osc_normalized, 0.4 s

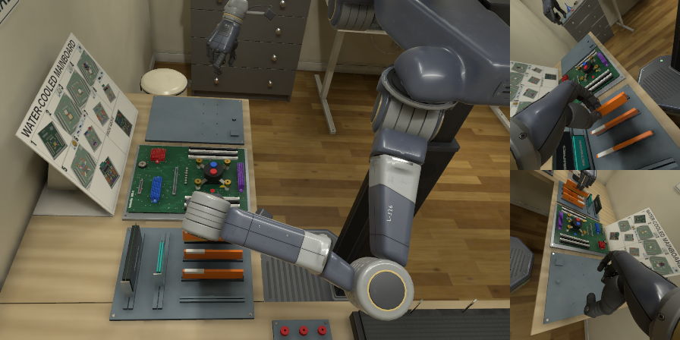R 384 -305 162, 0 0 -100, 50 87 0, 32, tips 15 15 109, 16 80 109, 6 44 74, -10 40 66, -21 39 60. L 410 235 94, 0 -1 -100, 0 100 -1, 0, tips 15 -42 124, 23 -56 125, 6 -56 125, -10 -43 56, -22 -42 51. Base. Camera 424 746 825, -12 -69 -72, -99 6 10

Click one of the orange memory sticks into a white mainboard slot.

[0.001, -0.002, -0.001, 0.000, 0.000, 0.000, 0.33, 0.000, 0.000, 0.000, 0.000, 0.000, 0.000, 0.000, 0.000, 0.000, 0.000, 0.000, 0.000, 0.000, 0.000, 0.000, 0.011, -0.576, -0.001, -0.034, -0.002, -0.001, 1.00, 0.000, 0.000, 0.000, 0.000, 0.000, 0.000, 0.000, 0.000, 0.000, 0.000, 0.000, 0.000, 0.000, 0.000, 0.000, 0.000, 0.000, 0.000]
